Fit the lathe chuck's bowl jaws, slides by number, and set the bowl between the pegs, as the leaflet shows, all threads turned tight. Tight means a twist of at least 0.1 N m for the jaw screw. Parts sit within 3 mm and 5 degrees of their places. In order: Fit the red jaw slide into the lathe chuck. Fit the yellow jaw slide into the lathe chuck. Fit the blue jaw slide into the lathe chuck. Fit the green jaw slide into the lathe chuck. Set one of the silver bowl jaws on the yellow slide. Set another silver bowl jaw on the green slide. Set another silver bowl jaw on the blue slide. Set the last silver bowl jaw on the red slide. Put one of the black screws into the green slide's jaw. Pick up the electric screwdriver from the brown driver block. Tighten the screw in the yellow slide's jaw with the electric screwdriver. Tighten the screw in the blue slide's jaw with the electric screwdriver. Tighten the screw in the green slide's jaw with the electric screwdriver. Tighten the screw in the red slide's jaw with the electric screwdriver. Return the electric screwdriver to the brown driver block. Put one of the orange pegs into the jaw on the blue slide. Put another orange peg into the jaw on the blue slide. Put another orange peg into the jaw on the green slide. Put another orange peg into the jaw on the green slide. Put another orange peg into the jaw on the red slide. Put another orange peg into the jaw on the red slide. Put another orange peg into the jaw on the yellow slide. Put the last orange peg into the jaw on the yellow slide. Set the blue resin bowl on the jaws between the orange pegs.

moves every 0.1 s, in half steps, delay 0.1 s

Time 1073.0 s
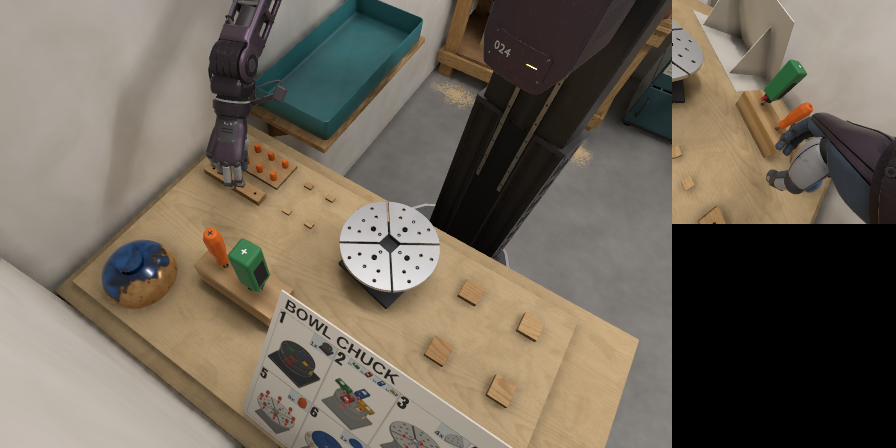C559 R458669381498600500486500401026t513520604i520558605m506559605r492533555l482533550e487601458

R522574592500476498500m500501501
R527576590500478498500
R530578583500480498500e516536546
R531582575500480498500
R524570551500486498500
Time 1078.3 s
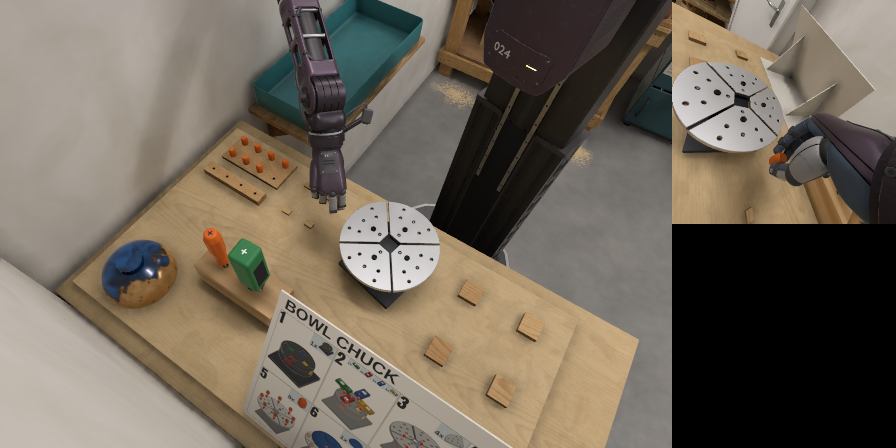C559 R504676368500600500511500401010t513528605i520551605m505550605r492536549l482535544e486605450

R586488414
R584494416e523512404
R584498414
R584506416
R579516422
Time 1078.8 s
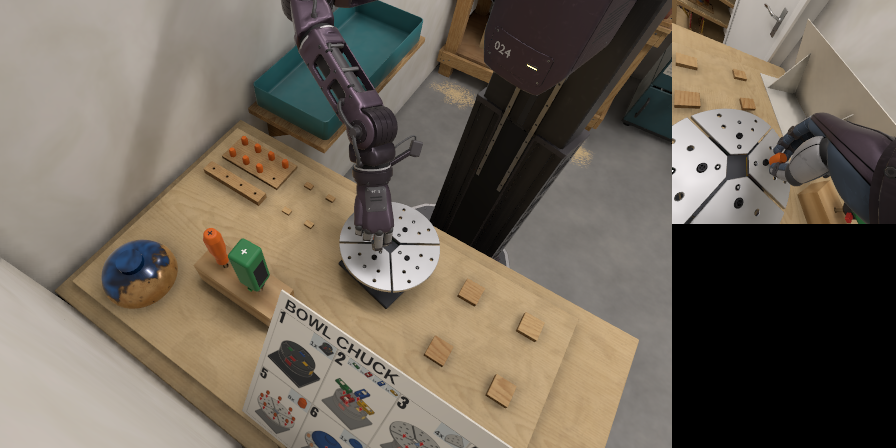C559 R524674347500600500510500401010t513528605i520551605m505550605r492536549l482535544e491608426

R565522438
R542526459
R523524481t499508498r500500499
R509514493498498500500
R504506499
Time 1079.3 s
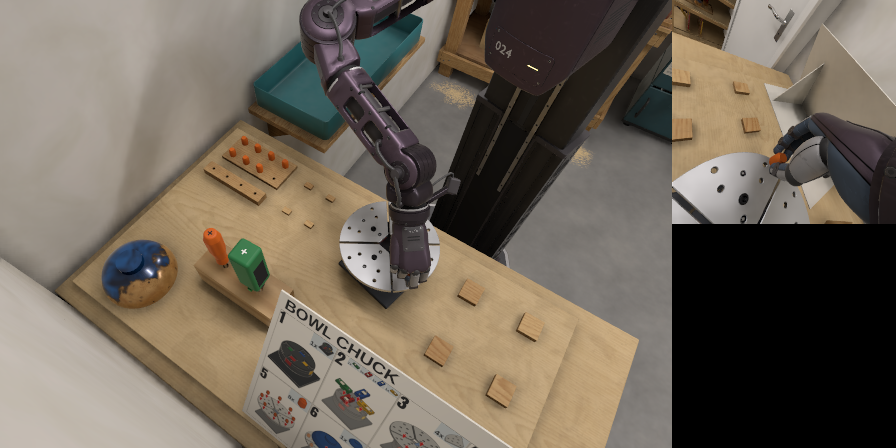C559 R537679334500600500510500401010t513528605i520551605m505550605r492536549l482535544e499615411

hold
hold
hold
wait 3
R504506501
R504512501
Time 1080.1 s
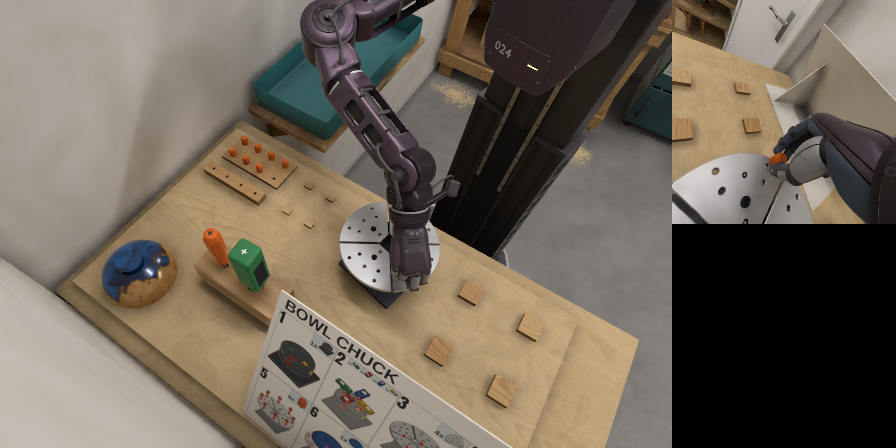C559 R537680334500600500511500401010t512528605i520551605m505550605r492536548l482535544e499616411

R504516503
R504516503e502504498
R502512500
hold
hold
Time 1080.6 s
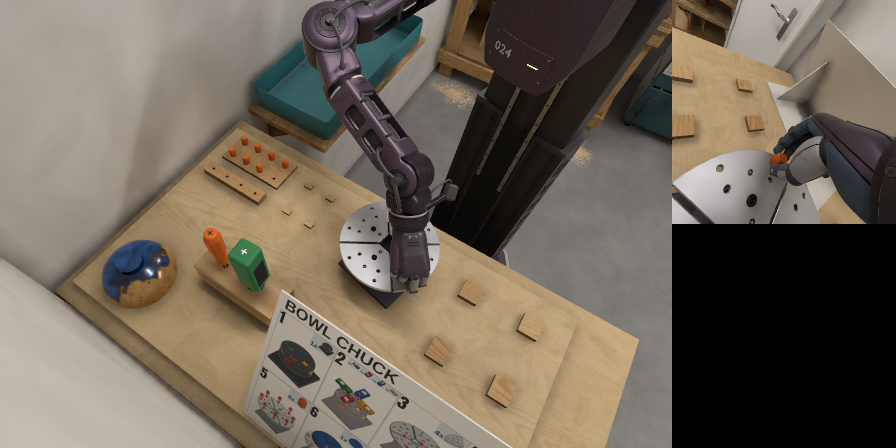C559 R537683334500600500511500401010t512528605i520551605m505550605r492536548l482535544e500617411

hold
hold
R504502501
R504506501t500506498i500498499m500497499
Rt500502500i500499500m500499500
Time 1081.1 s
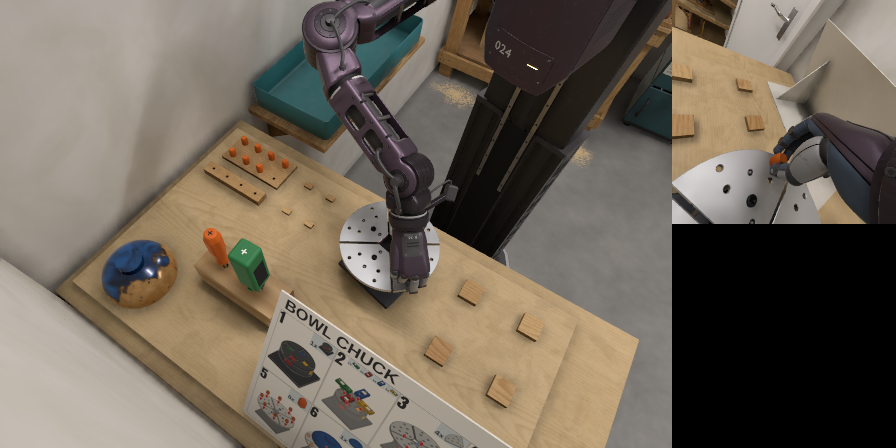C559 R537683334500600500511500401010t512528605i520550605m505550605r492536548l482535544e500617411

Rt500499500i500501500m500501500
R502500500t500497500i500503500m500503500
Rt500495500i500505500m500505500
Rt500496500m500504500
Ri500502500r500500501l500500501
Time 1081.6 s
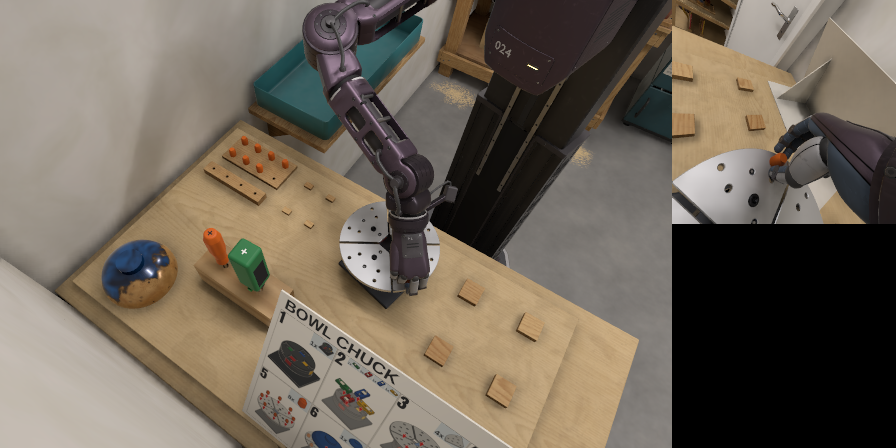C559 R537684334500600500511500401018t512524605i520555605m505554605r492536548l482535544e500618411

Rr500500503
Rr500500504l501498503
Rt501500500r500498505l500499503
R502496500
R502482500r500499503l500500501
R502466502l500500501
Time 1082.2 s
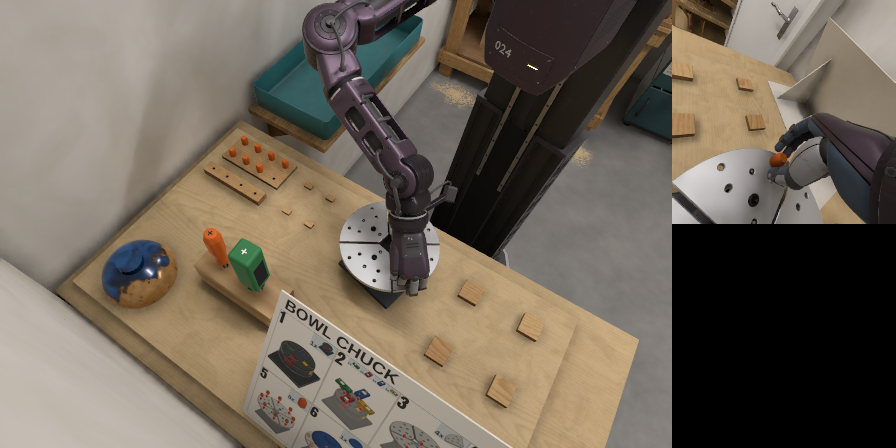C559 R537684334500600500511500401021t512522605i520556605m505556605r492534553l482534547e500618411

R492458513l501499503
R480460530t500497499i500504500m500504500
R459470555l500500501
R442482577t500497500
R432496592502502500500e457478597
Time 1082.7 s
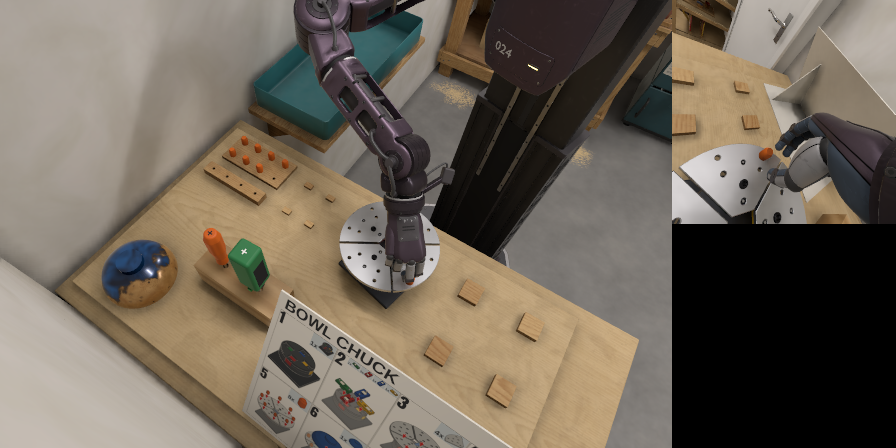C559 R533676339500600499511499401025t513521604i520558605m505558605r492534555l482533550e495612417

R429506594e465480598
R432512592
R432516590
R432518592
R432518590
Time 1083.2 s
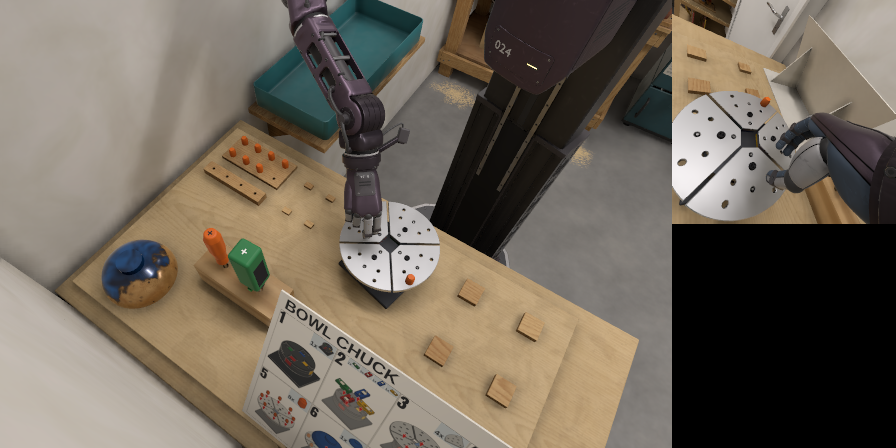C559 R516677361500600500510500401028t512519605i520559605m505560605r492534555l482533550e487609441

R432522590e498482591
R430524590e503478587
R432526588
R432526590e513498582
R432528590e518508581
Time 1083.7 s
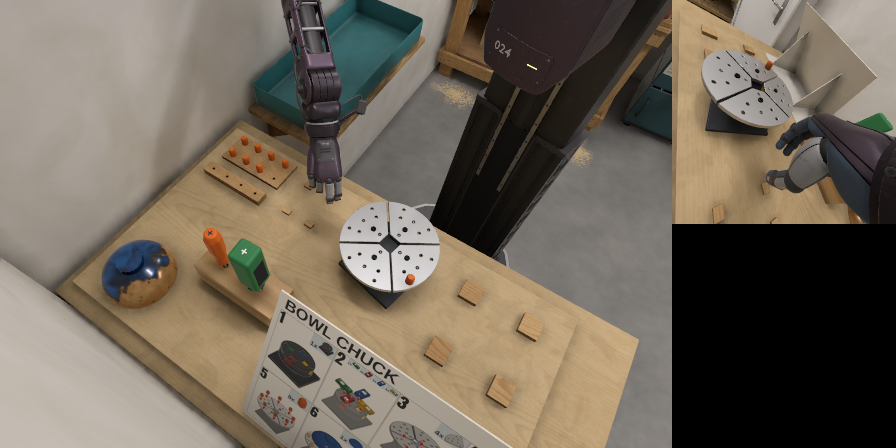C559 R499682383500600500510500401028t512519605i520559605m505560605r492534555l482533550e487605463

R432530590e520512575
R432532588500500502500
R434534586
R437536583
R444538575
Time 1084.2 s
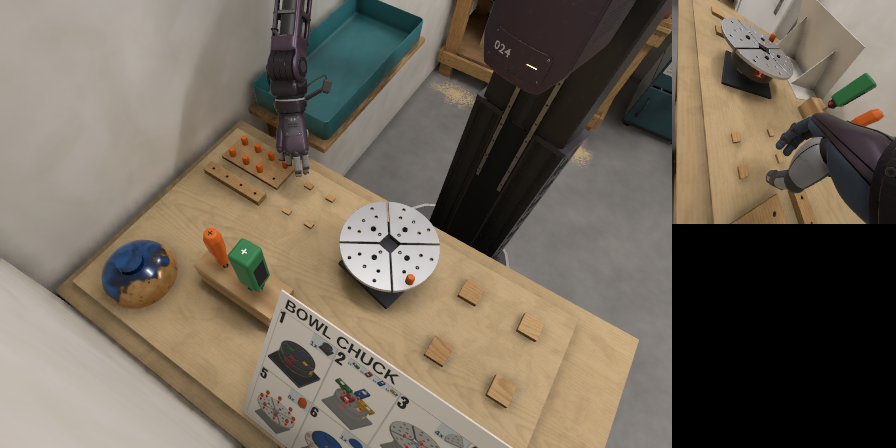C559 R482690405500600500510500400028t512519605i520559605m505560605r492534555l482533550e492608480

R458534557
R475528535
R488516515
R495508505
R500502500
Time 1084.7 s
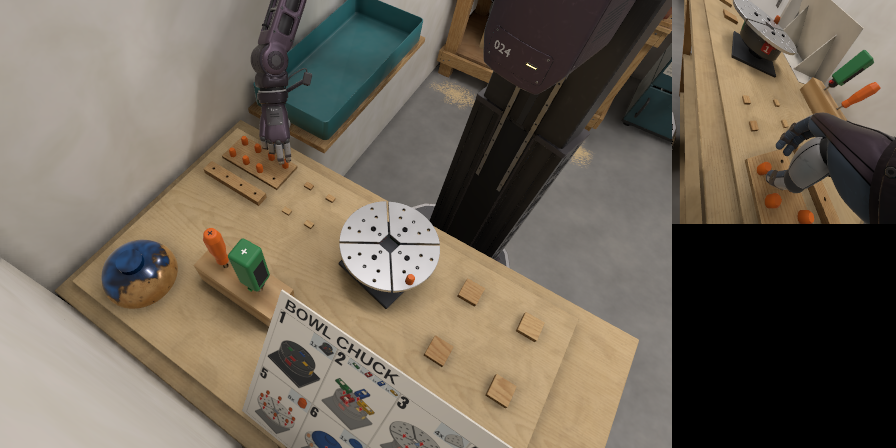C559 R473698418500600500510500401028t512519605i520559605m505560605r492534555l482533550e495614485

hold
hold
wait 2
R502512498
R503524496
R503532496
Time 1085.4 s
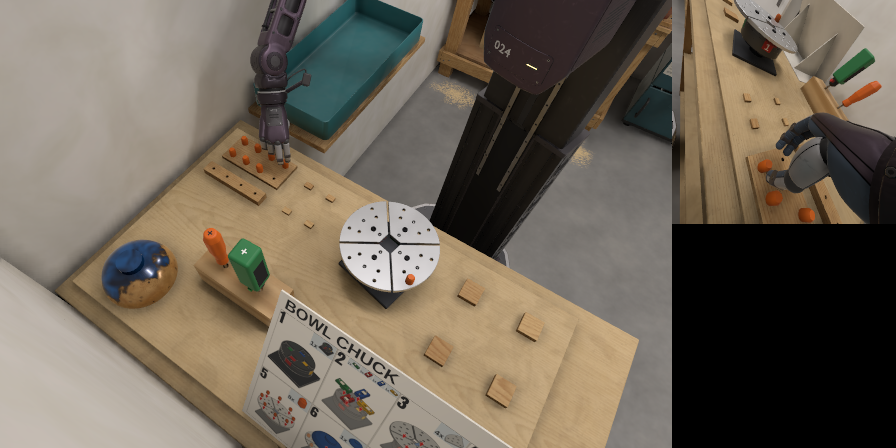C559 R473699418500600500510500401028t512519605i520559605m505560605r492534555l482533550e495614485

R503532496t500507500i500495500m500495500
R502528498
R504522501t500506500i500495500m500495500
R504512501t500505500i500495500m500495500
R502504498t500505500i500495500m500495500
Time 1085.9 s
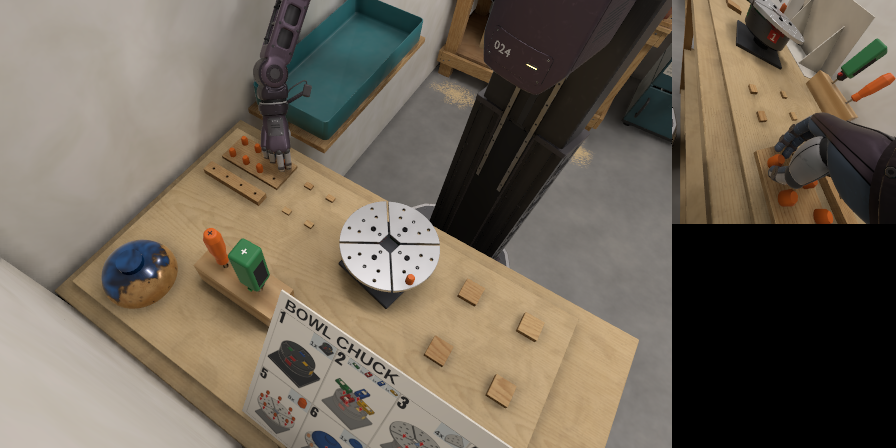C559 R473706418500600500510500401017t513525605i520555605m505555605r492534555l482533550e495619482

Rt500505500i500495500m500495500
Rt500501500i500495500m500499500
Rt500504499i500499500m500498499
Rt501509497i499498499m500496498r500500499l500500499
Rt501511497i499497499r500500497l500500498
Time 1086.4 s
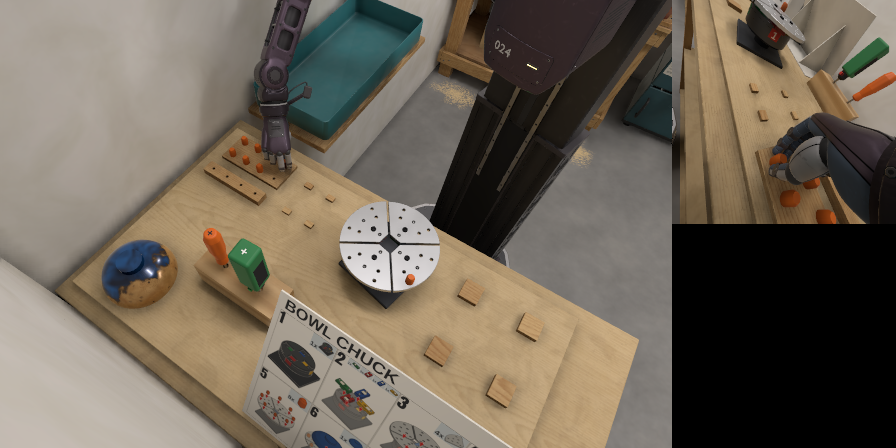C559 R473706417500600500510500401011t513527605i520550606m505551606r492534555l482533550e495619482

Ri499496498l501500498
Rr500500498l501500498
Rt500509497m500495498r500500498l501500498
Rr500500498
R502492498
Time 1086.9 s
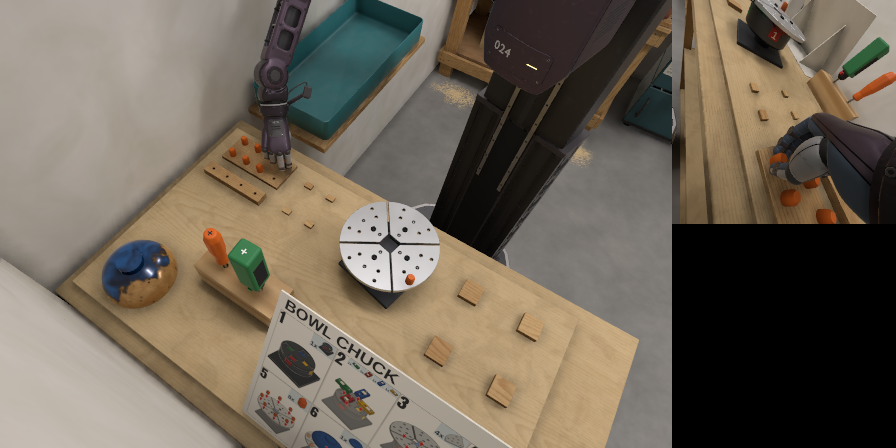C559 R473707418500600500510500401009t513529605i520550605m505551606r492534552l483533547e495619482

R502478498r500500498l500500498
R507456493e498468512
R518438484e496456512
R536428468502498500500
R555426451r499501499l500501499
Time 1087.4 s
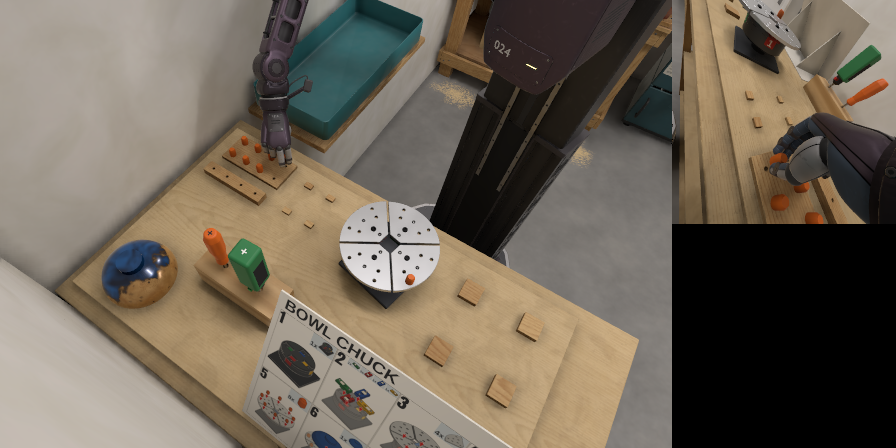C559 R474700416500600500510500401009t513529605i520550605m505551606r492534549l482533544e495614484

R569432434
R578440426
R583452422e486490468
R585458420
R587464421
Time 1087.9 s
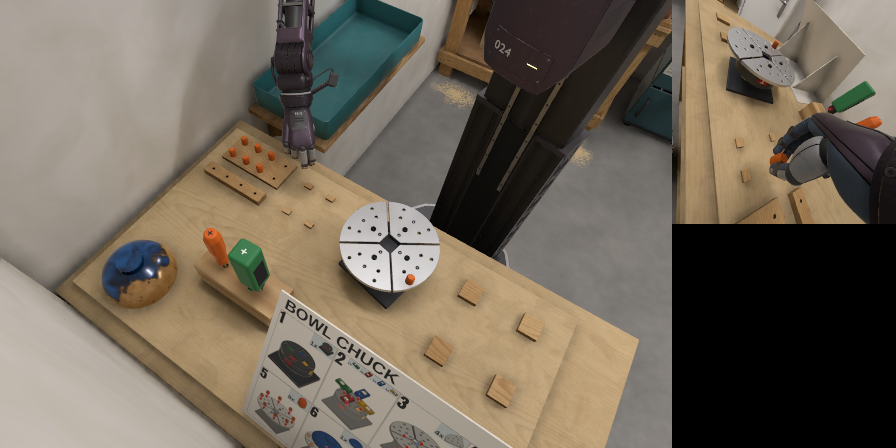C559 R489684402499600501511501401009t513529605i520550605m505551606r491535548l482534544e492606480

R587466421
R587472419
R587476419
R590480417
R590482417e493518402
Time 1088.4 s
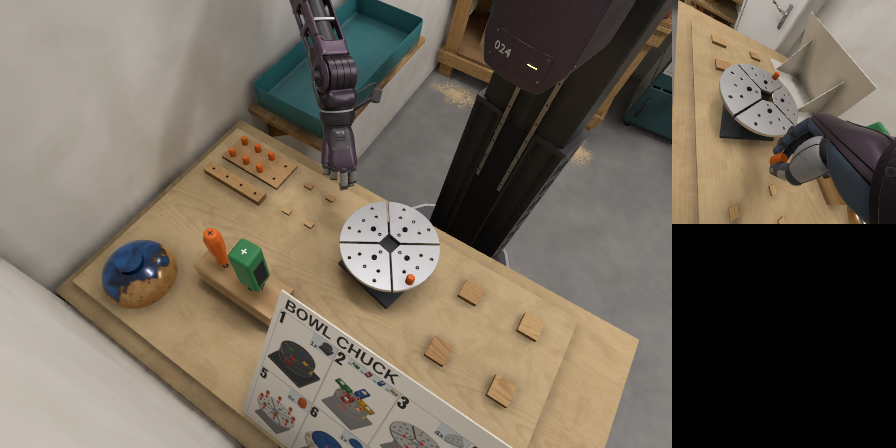C559 R509677382499600501511501401009t513529605i520550605m505551606r491535548l482534544e488609464

R589486419e500516393
R587488419
R589494419
R589498419
R587506419
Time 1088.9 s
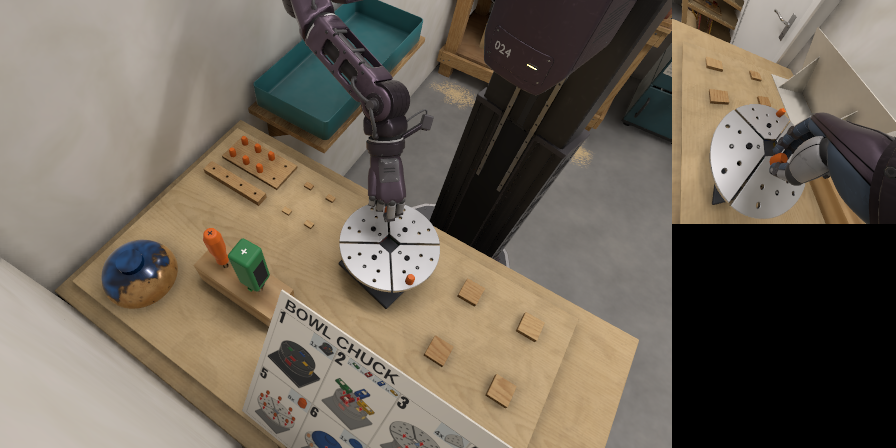C559 R528674364499600501511501401009t513529605i520550605m505551606r491535548l482534544e488614438

R583514422e543528399
R569522436e541526421
R548528460e531524450
R525524481
R509516493
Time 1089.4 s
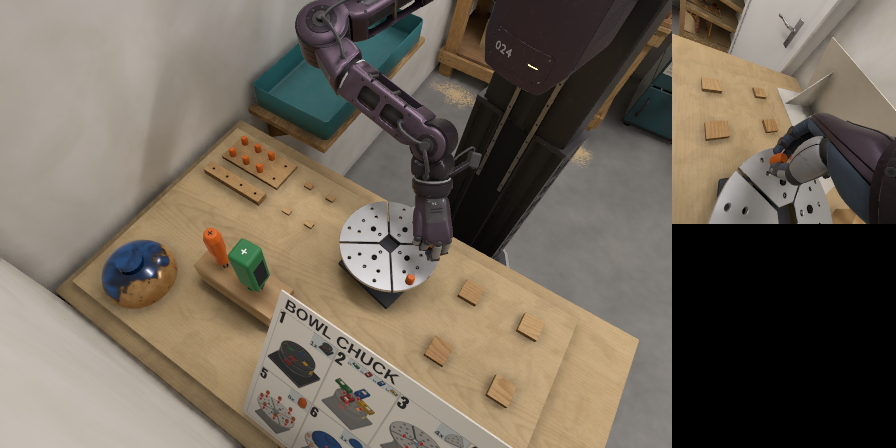C559 R547678346500600501511501401009t513529605i520550605m505551606r491535548l482534544e498621416

R504506499
hold
hold
hold
hold
hold
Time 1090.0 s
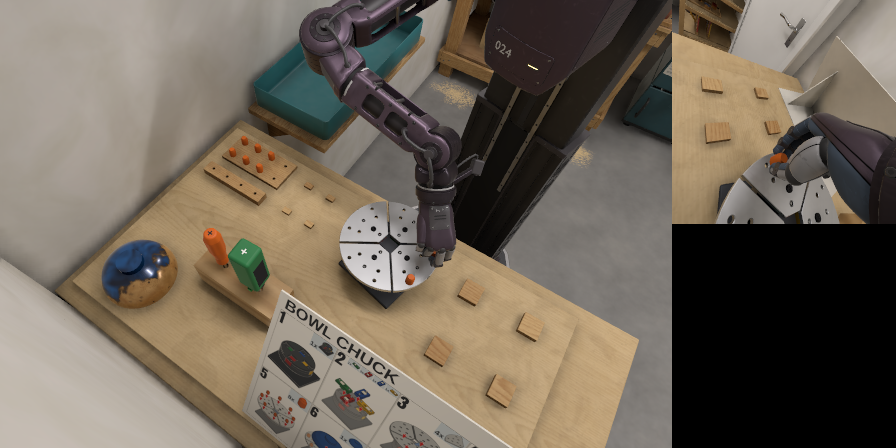C559 R548680345500600501511501401009t513529605i520550605m505551606r491535548l482534544e499623415

hold
R502506500
R504510503
R504516503
R504516501
R502512500
hold
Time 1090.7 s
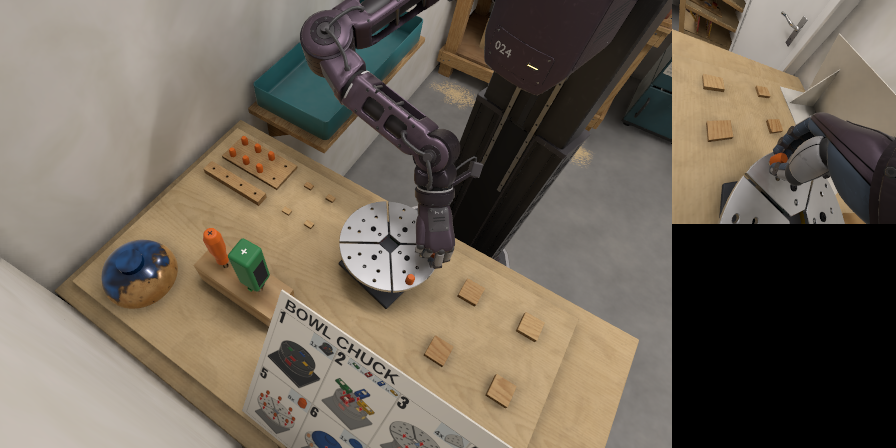C559 R548682345500600501511501401009t513529605i520550605m505551606r491535548l482534544e499624415

hold
hold
hold
R502504498
R502506498t501506498i500498499m500496498r500501500
R504506501t500502500i500499500m500499500
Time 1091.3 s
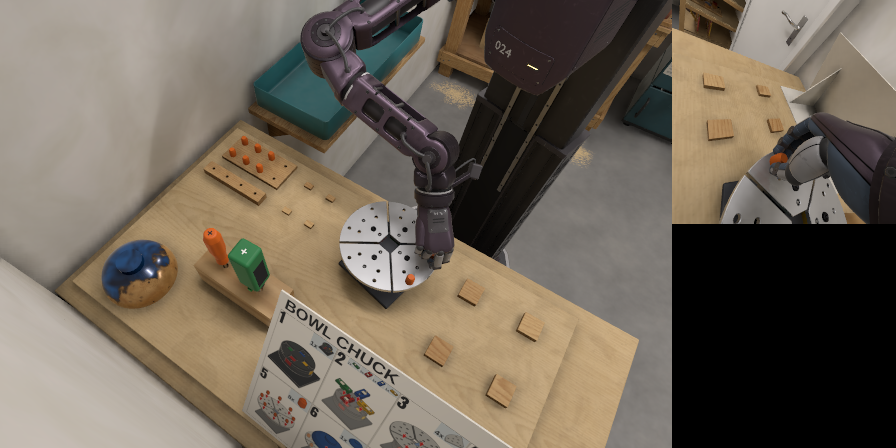C559 R548683345500600501511501401009t513529605i520550605m505551606r491535548l482534544e499625415

Rt500499500i500501500m500501500r500499500
Rt500497500i500503500m500503500r500499500
Rt500495500i500505500m500505500
hold
Ri500502500m500502500r500500502l500499502
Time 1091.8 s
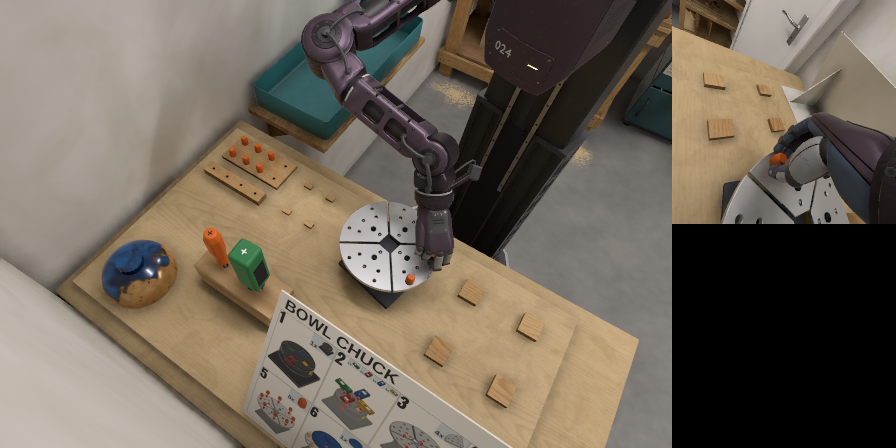C559 R549684345500600501511501401016t513525605i520553605m506554606r491534548l482534544e499626415

Rr500498503l501498502
Rr500500504l500499504
Rt500500499r500500503
R502496498r500501503l500500502
R502482498r500500502l500500501
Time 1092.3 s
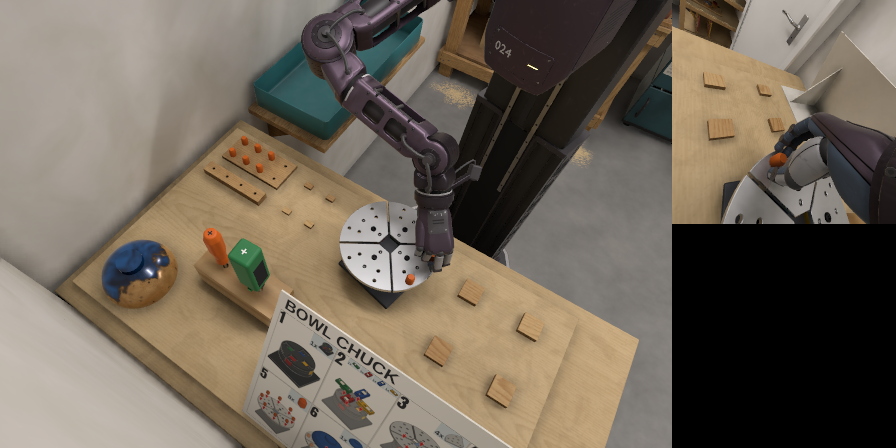C559 R549684345500600501511501401021t513523605i520555605m506556606r492534553l482533547e499626415

R500466502t500496500i500504500m500504499r500500502l500500501
R484456514l500500501
R464458528m500503500l501500502
R437470548e459462567
R417486564e454462593
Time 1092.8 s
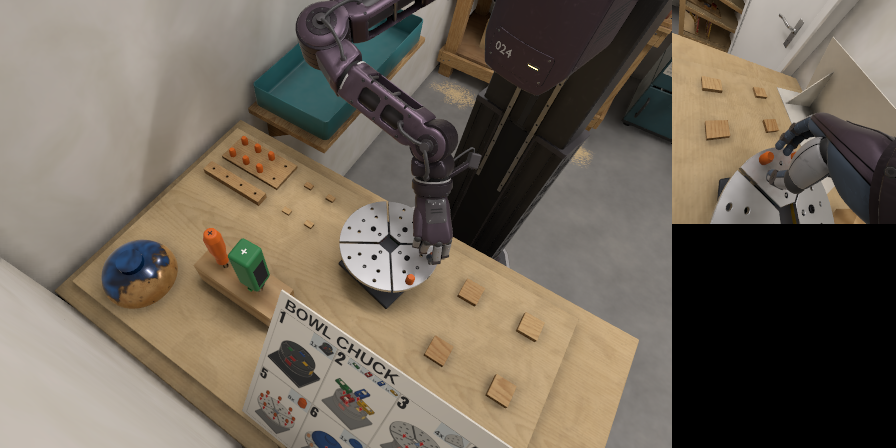C559 R547678347500600501511501401027t513520604i520559605m506559605r492534555l482533549e496621419

R404498574
R404506574
R404512574
R404516572500500500500
R404518572
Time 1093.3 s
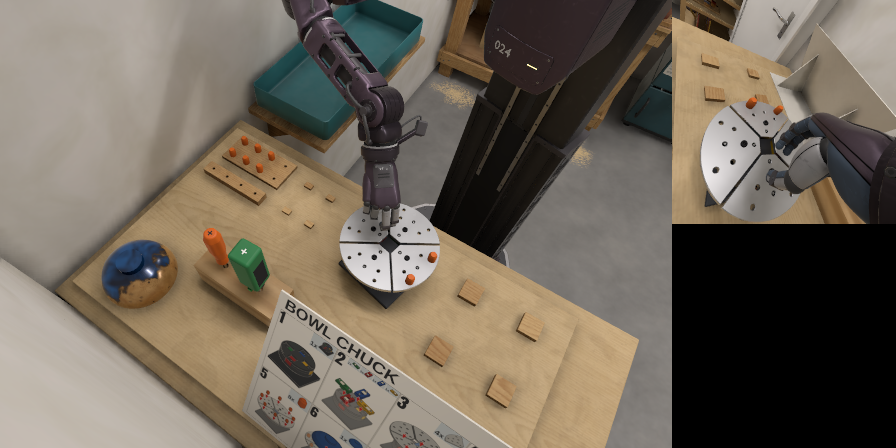C559 R523676365500600500511500401028t513519604i520559605m506560605r492534555l482533550e488614443

R404518572e499470589
R404520572e502466577
R404522570
R404524570
R404526570
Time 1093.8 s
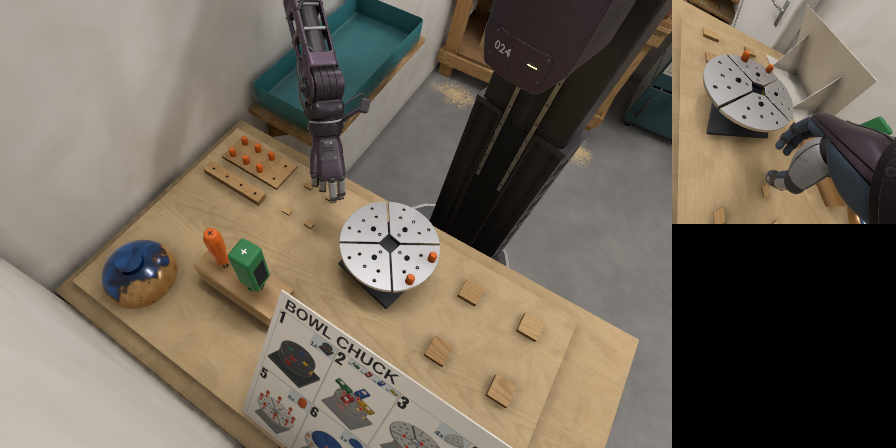C559 R500681382500600500511500401028t513519604i520559605m506560605r492534555l482533550e488607464

R404528570
R406530570500500500500
R406532572
R408534571
R413536567
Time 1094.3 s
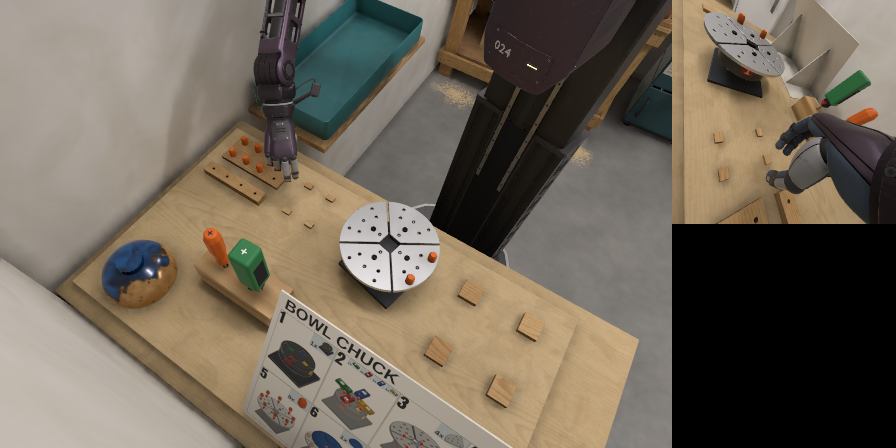C559 R476688400501600500510500401028t513519604i520559605m506560605r492534555l482533550e491610476

R419538562
R439534547
R462528529
R482518514
R491508505
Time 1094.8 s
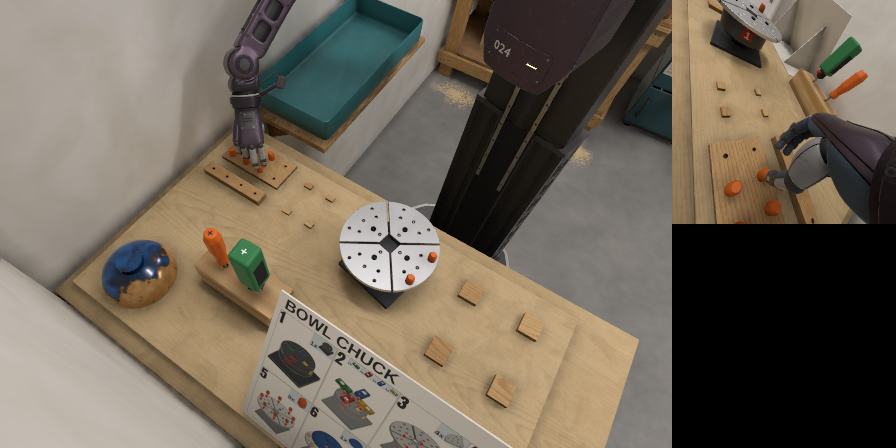C559 R459697413501600500511500401028t513519604i520559605m506560605r492534555l482533550e492618477

R498502502
hold
hold
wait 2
R502512498
R502524498
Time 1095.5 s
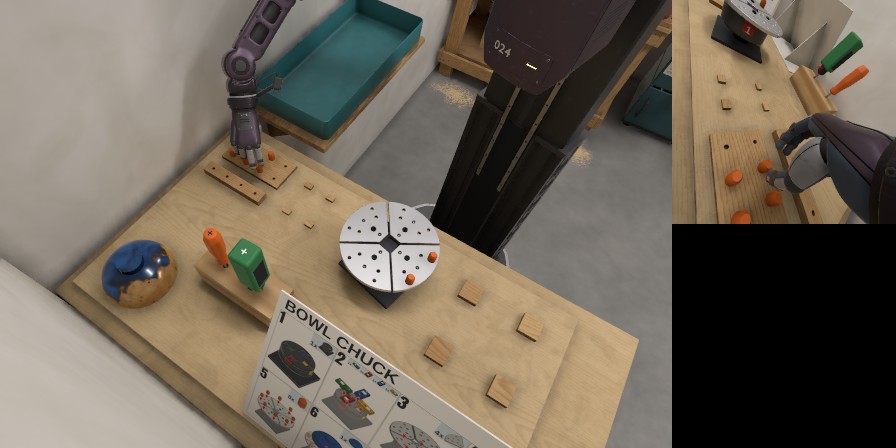C559 R458698414500600500511500401028t513519604i520559605m506560605r492534555l482533550e493619476

R504532499e500516486
R504530499500502502500t500505500i500495500m500495500e500514488
R502528500
R504524501t500505500i499495500m500495500
R502514500t500504500i499495500m500495500
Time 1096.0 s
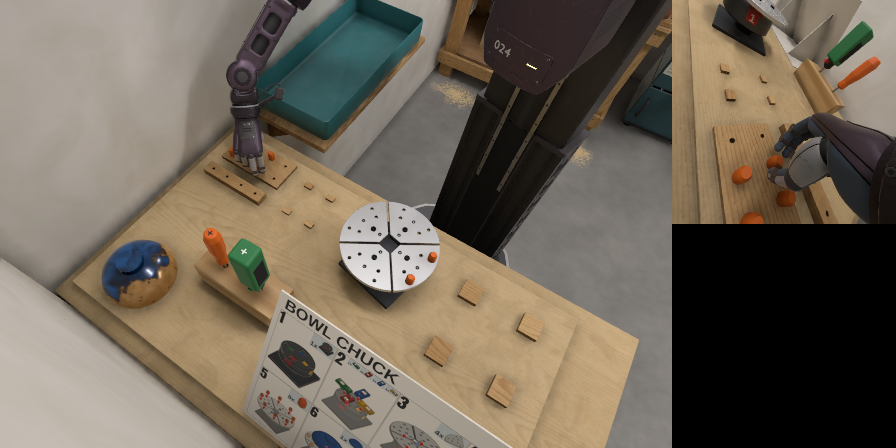C559 R458705414500600500510500401020t513523604i520555605m506556605r492534555l482533550e493622473

Rt500503500i500495500m500495500
Rt500504500i500495500m500494500
Rt500504500i500495500m500494500
Rt500501499i500499499m500499499
Rt500506498i499498499m499497498r500500499l500500499
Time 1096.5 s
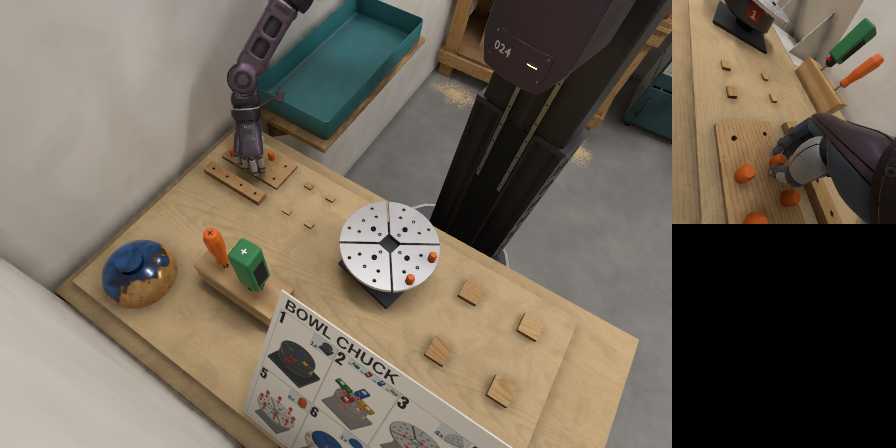C559 R458706414500600500510500401011t513526605i520550606m506550606r492534555l482533550e493624473

Rt501508498i499498499r500500497l500500498
Ri499497499m500496498
Rt500507498i500496499l501500498
Rr500500498l501500498
Rr500500498
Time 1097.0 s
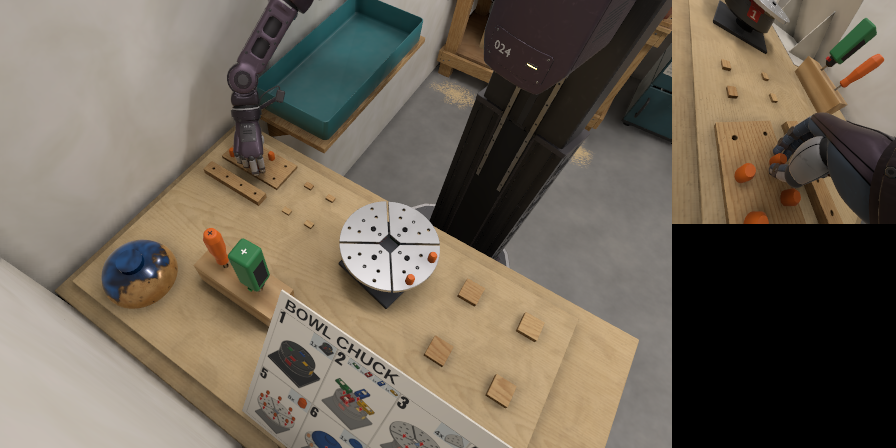C559 R458707414500600500510500400010t513527604i520550605m506550605r492534553l483533548e493624473

R502490498i499496499r500500498l500500498
R502476498
R513460494500498500500r500501498l500501498
R530448486500494500500
R554442471500490500500
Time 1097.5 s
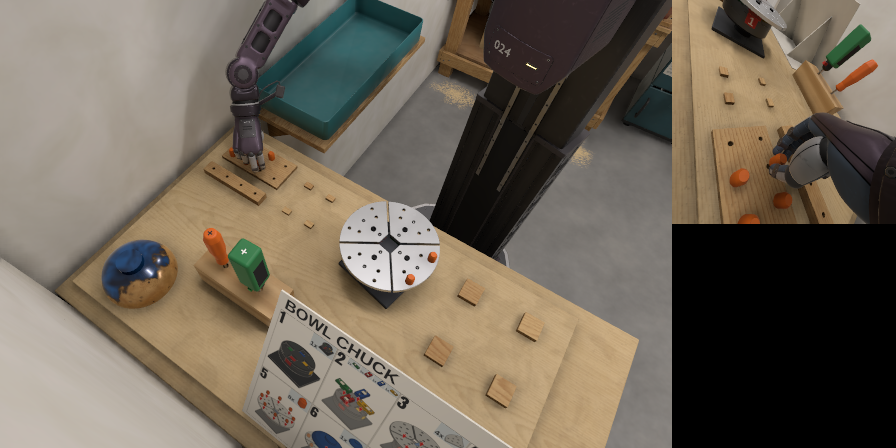C559 R459702413500600500511500401010t513527604i520549605m506550605r492534550l482533545e493621474

R574440459500488500500
R587446451500486498500e495458507
R596452446500484498500e491462493
R598456444500484498500
R600462443500484500500r500501499l500501499
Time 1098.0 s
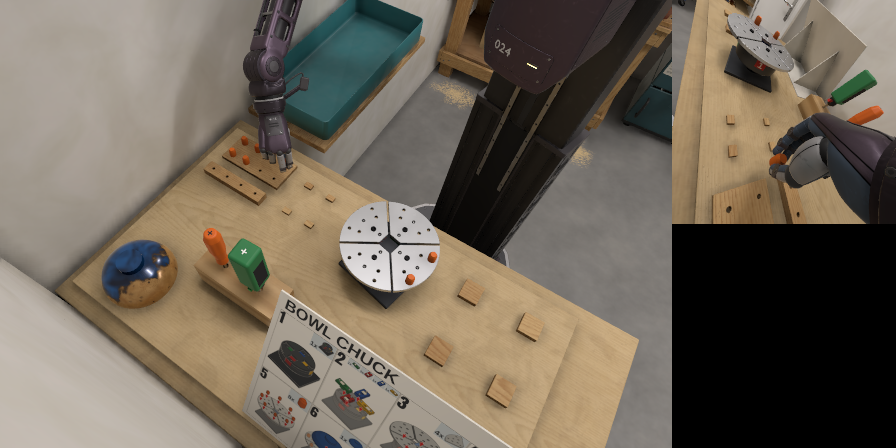C559 R477689403500600500522500402010t513527604i520549605m506550605r492534549l482534544e492611477

R600464444500484500500
R602466443500484500500
R602470443500484498500e486482452
R603472441500484498500e485482442
R600474443500484498500e488488436
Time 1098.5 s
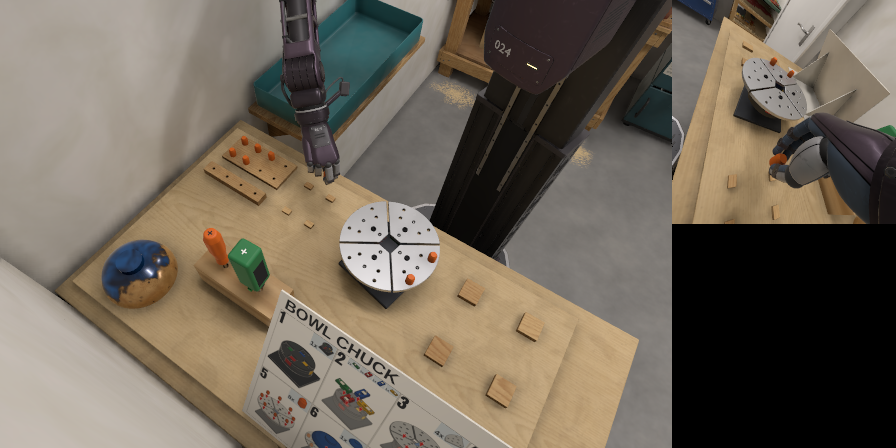C559 R501681389500600500534500406010t513527604i520549605m506550605r492535548l482535544e489606469

R602476443500484498500e489490430
R604480443500482500500e494500421
R604484443500482500500e496506419
R605482441500484500500
R604492443500484498500
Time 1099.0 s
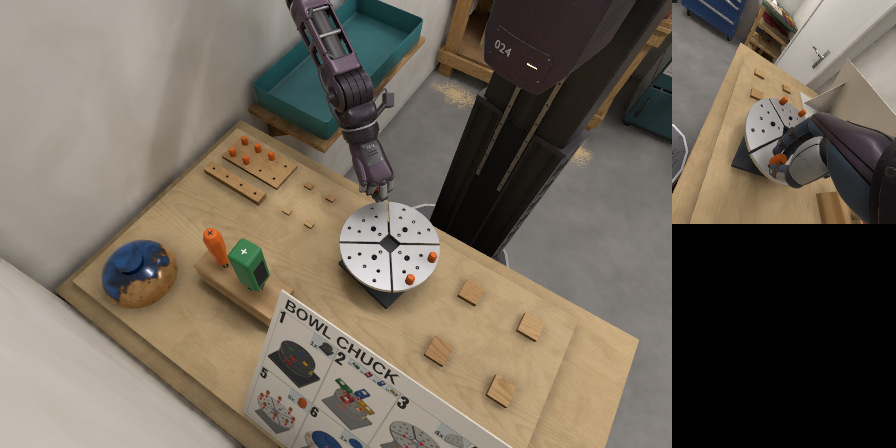C559 R525676375500600500548500412010t513527604i520549605m506550605r492535548l482535544e486604451

R602496443500484498500
R600506444500484498500
R581514454500488500500
R552522471498492500500
R526522485498496500500
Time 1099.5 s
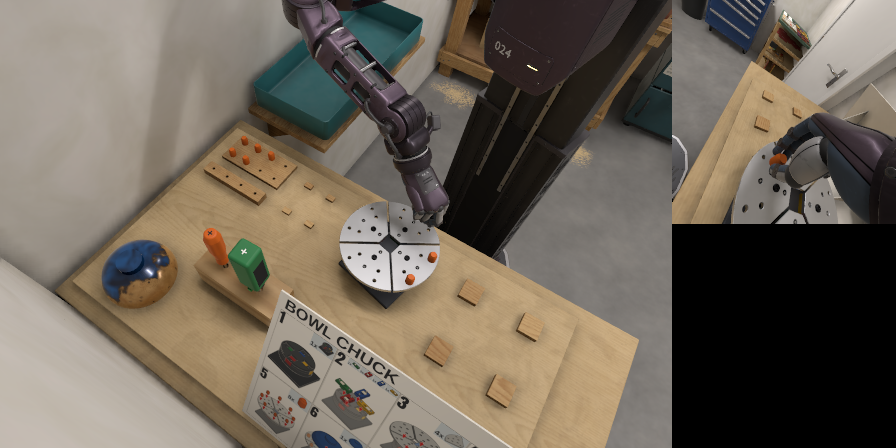C559 R547677362500600501558501418010t513527604i520549605m506550605r492535548l482535544e490610429

R511514495
R506506499
hold
hold
hold
hold
